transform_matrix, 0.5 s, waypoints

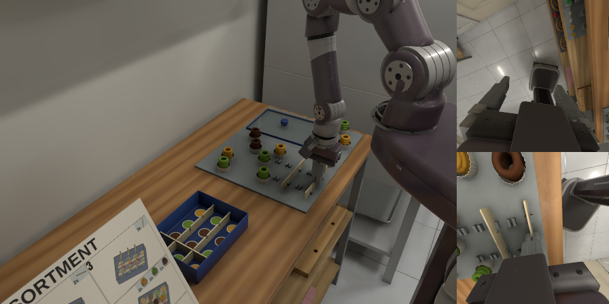R 90 -391 36, 0 -1 -100, -53 85 -1, 2. L 425 231 267, 0 0 -100, 0 -100 0, 94. Base. Camera 682 311 727, -34 -76 -56, -91 40 0
right matrix: -0.848 -0.530 0.004 0.090 -0.530 0.848 -0.009 -0.391 0.001 -0.010 -1.000 0.036; gripper: 0.002
left matrix: 1.000 0.000 -0.002 0.425 0.000 -1.000 0.002 0.231 -0.002 -0.002 -1.000 0.267; gripper: 0.094
base: 0.000 0.000 0.000

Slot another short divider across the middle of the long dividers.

right matrix: -0.805 -0.593 0.002 0.107 -0.593 0.805 -0.006 -0.389 0.002 -0.006 -1.000 0.099; gripper: 0.000
left matrix: 1.000 0.000 -0.003 0.425 0.000 -1.000 0.001 0.231 -0.003 -0.001 -1.000 0.267
